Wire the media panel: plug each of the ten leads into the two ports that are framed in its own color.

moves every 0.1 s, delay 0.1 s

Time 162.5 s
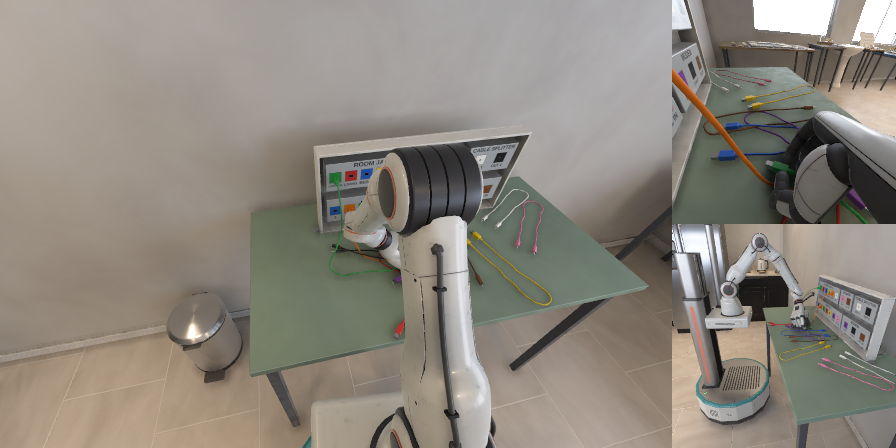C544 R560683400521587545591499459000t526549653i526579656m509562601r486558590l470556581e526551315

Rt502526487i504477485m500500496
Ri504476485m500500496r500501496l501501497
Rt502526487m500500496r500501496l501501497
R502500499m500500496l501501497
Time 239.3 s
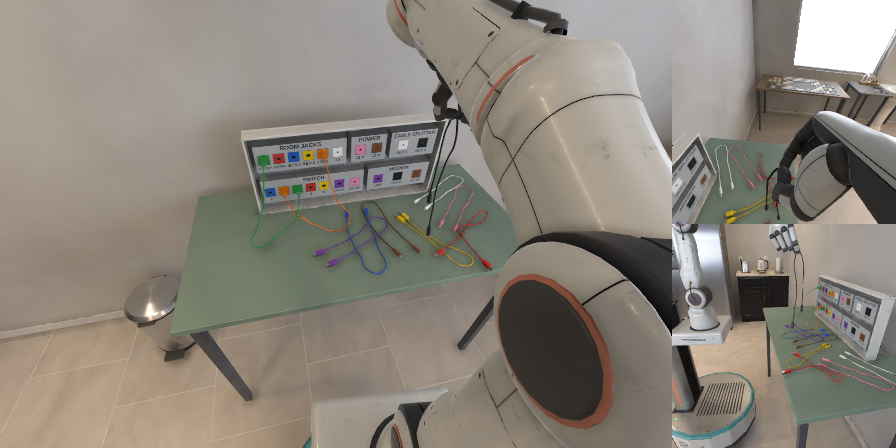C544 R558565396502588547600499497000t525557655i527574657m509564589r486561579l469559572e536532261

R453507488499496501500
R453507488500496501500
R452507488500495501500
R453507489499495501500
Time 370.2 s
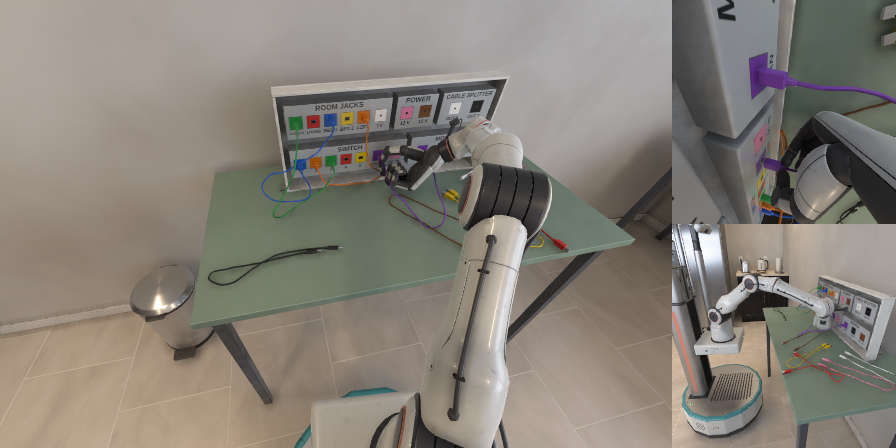C544 R532621443404500526500600500000t524552655i526579658m509561605r486557594l470555585e559564326

Rt500504500
Rt500500499i500498499
Rt501509495i502488494m500500498r500500498l500500498
Rt503516491i504481490m500499495r500500496l501500496
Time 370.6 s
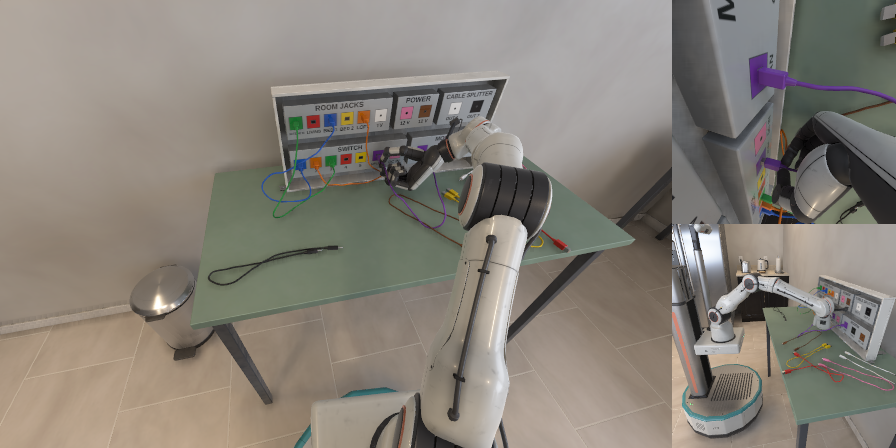C544 R533621443404500527500600500000t524554654i526580657m509561605r486557593l470556584e559564326

Rt503520489i504479487r500500496
Rt503520489i504480488m500500495r500500496l501501496
Rt503524486i505477485m500500495r500500496l501501496
R500500501t504527484i505474482r500500496
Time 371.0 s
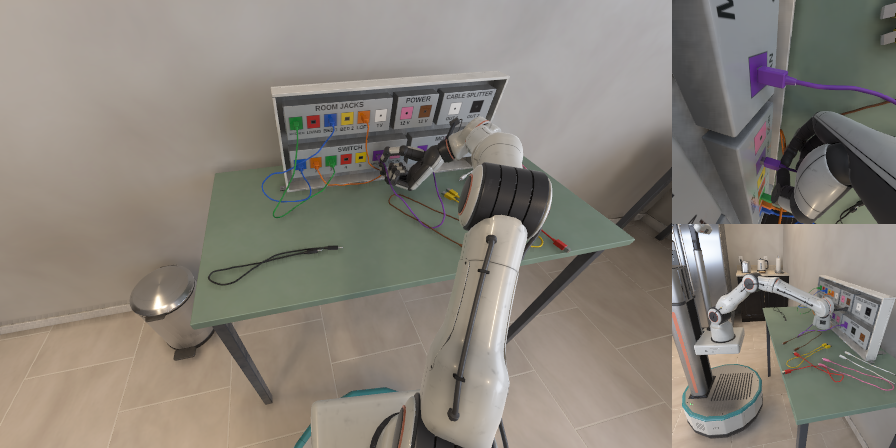C544 R532621443404500526500600500000t525555654i527578657m509561599r486557588l470556580e559564326

R500500503t505530481i506471479m500500496r500501496l500501497
R500500506t505533479i507469477m500500496r500501496l500501497
R499500508t506533478m500500496r499501496l500501497
R499500510m500501496r499501496l500501497
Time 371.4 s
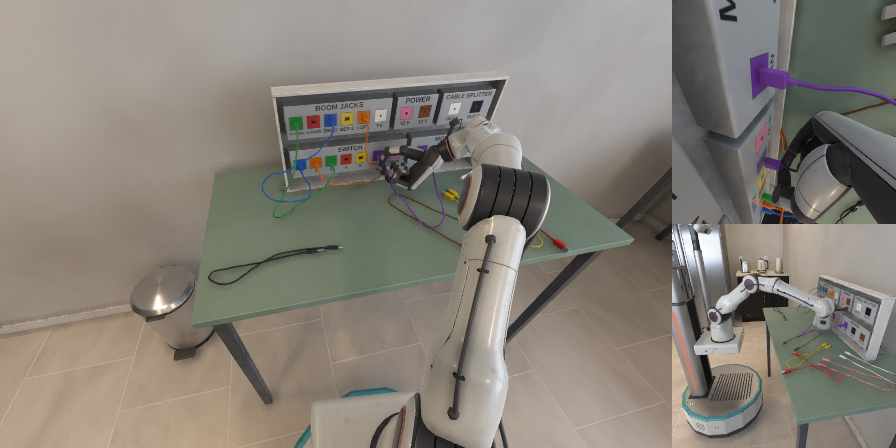C544 R532620444404499527500600500000t523555654i526578657m509561593r486558583l470558575e559565327

R498498511
R498497512
R499499512t507532479i508468476m500502498r500502499l500501499
R500501511
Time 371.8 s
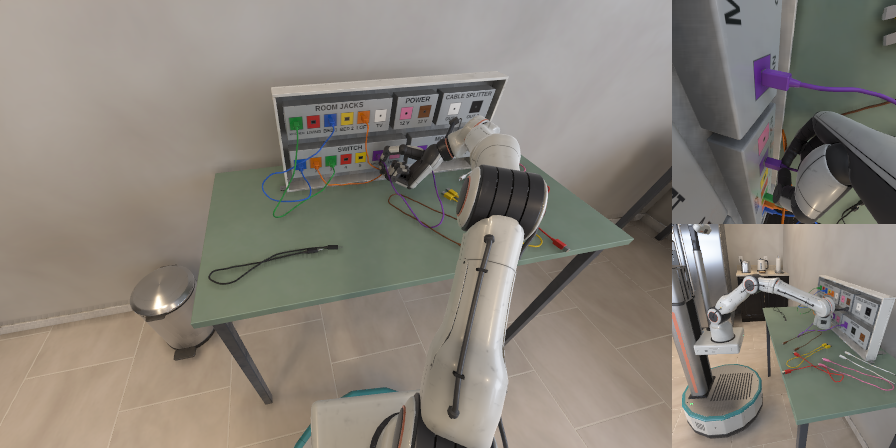C544 R532620446404500527499600499000t523556654i526578657m509563590r486559580l469559573e559567328

R500503510
R499505510t507533479i508467476r499502499
R497503509
R496500509
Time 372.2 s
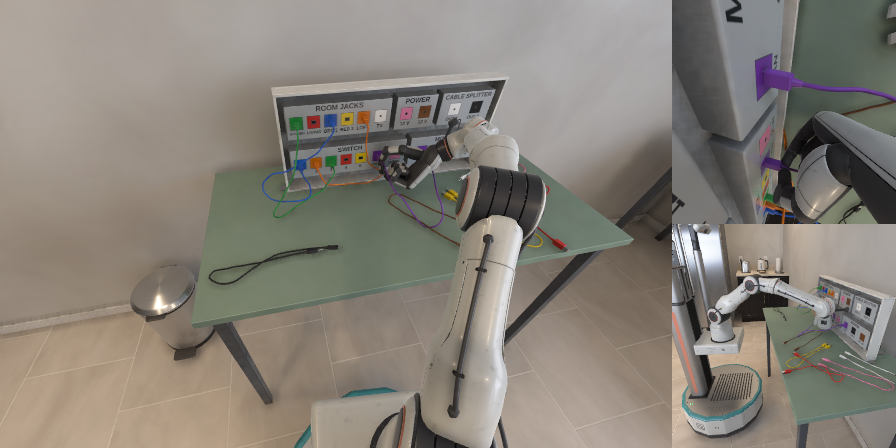C544 R532620446404499528499600500000t523556654i526578657m509564589r485561579l469559572e559567329

R498498509
R500497510
R500499510
R500501510
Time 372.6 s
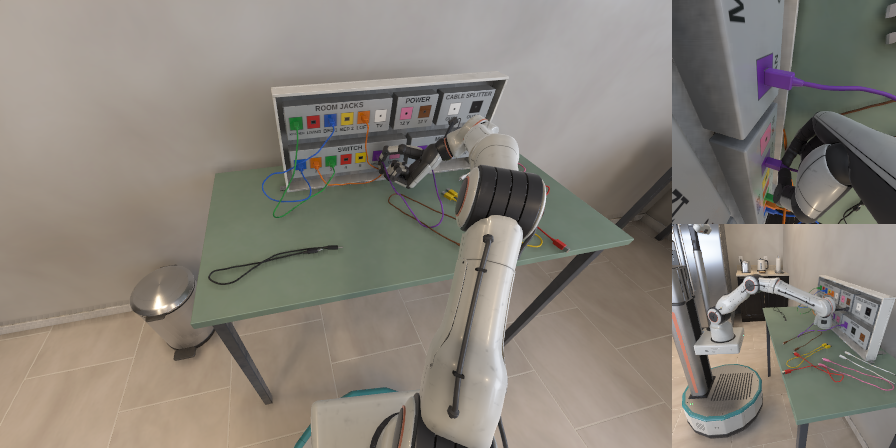C544 R532620446404500528499600499000t523556654i526579657m509564589r485561579l469559572e559566329

hold
hold
R500500503
R500499498
R500499497t505523485i506476483m500499504r500499502l501499502
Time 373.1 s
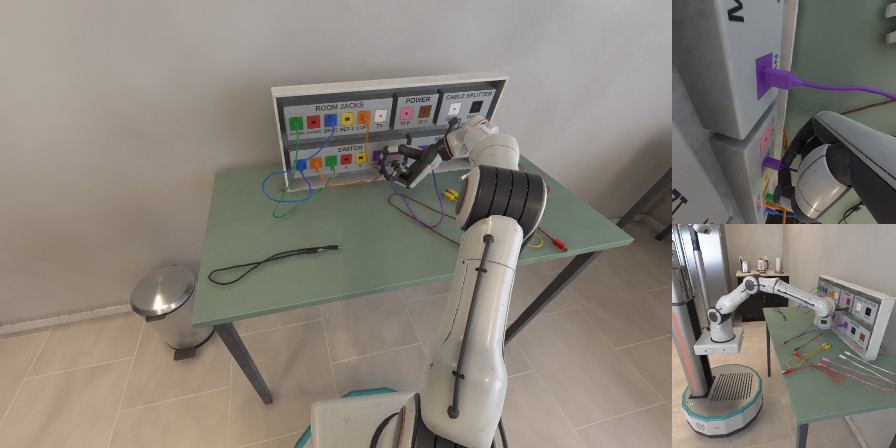C544 R532620445404500528499600500000t524556655i526578657m509564589r485561579l469559572e559565327

Rt502505495i502494494m500497510r500498505l501498504
Rt500492500i499507499m499498513r501495510l501497510
Rt500490500i499510500m499499508r500497511l501498506
Rt500489501i499510501m500500504r500499508
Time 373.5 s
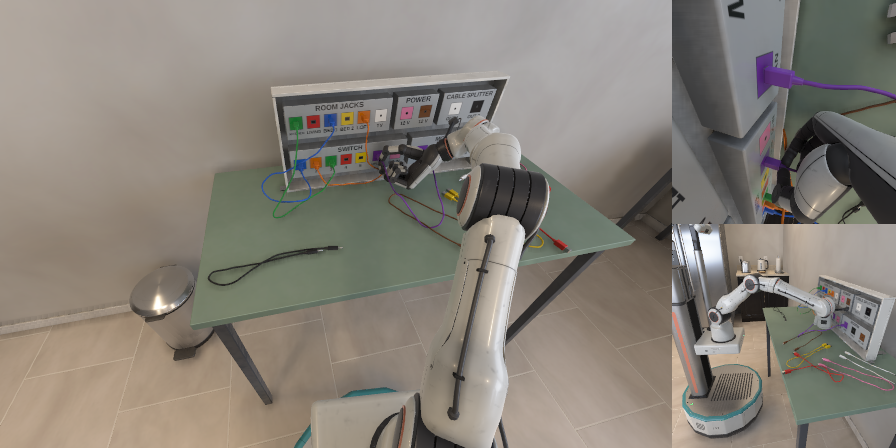C544 R532620444404500527500600500000t525553654i526581656m509561600r486557587l469556579e559565326

Rt500495501i499505501m500500503r500501505l500500502
R500499499t500499500i500501500m500500503
R501499498t500499500i500501500m500501503l500500502
R507499492t500498500i499503500m500501502l501500502
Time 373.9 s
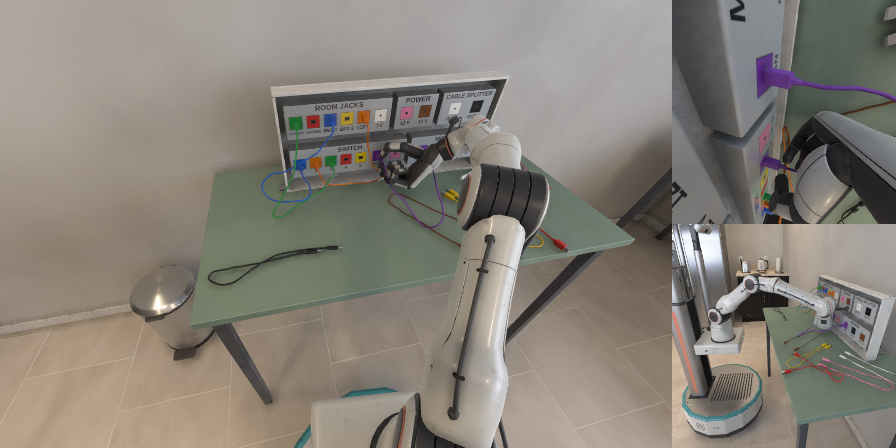C544 R532620444404500527500600500008t525545655i525588657m509561603r486557594l469556582e559565327

R513497485
R515490476l501499501
R513482468i500499500l500499501
R510475463i500499500
